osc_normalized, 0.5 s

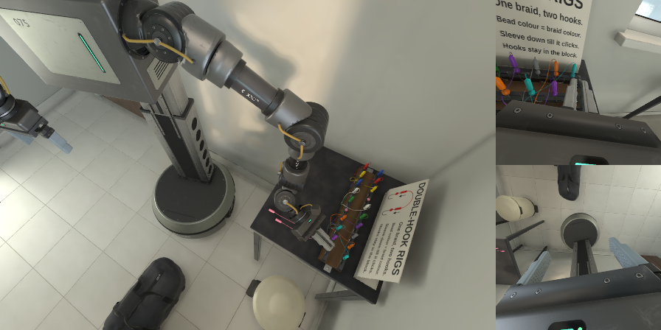R 313 -47 1188, 0 0 -100, 0 -100 0, 110. L 304 754 856, 46 83 -33, 88 -48 0, 8. Base. Camera 524 557 1689, -47 -15 -87, -25 97 -3

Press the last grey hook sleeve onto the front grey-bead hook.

[0.000, 0.000, 0.000, 0.000, 0.000, 0.000, -1.00, -0.004, 0.001, -0.078, 0.000, 0.000, 0.000, 0.91, 0.000, 0.000, 0.000]
